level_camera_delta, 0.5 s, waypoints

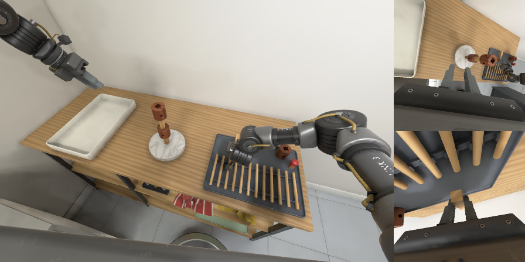R 203 662 448, 16 72 67, -95 -7 30, 21. L -376 335 502, 38 89 24, 91 -32 -27, 24. Base. Camera 727, 0 77 64, 100 0 0

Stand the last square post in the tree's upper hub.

R437388516490533560479 L500500500 B500500500
